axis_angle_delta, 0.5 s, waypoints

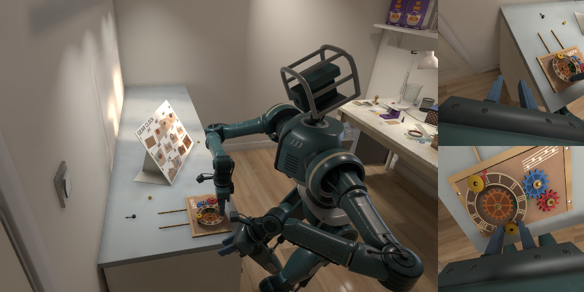R 380 16 52, 0 -1 -100, -10 -99 1, 32. L 428 270 114, 58 -34 -74, -51 -86 0, 32. Base. Camera 595 893 836, -19 -85 -49, -98 21 2

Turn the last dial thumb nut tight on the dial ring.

right position: 0.0 0.0 0.0; rotation: 0.01 0.01 1.00 62.7
left position: 0.0 0.0 0.0; rotation: -0.09 -0.20 -0.98 0.4
base: 0.0 0.0 0.0
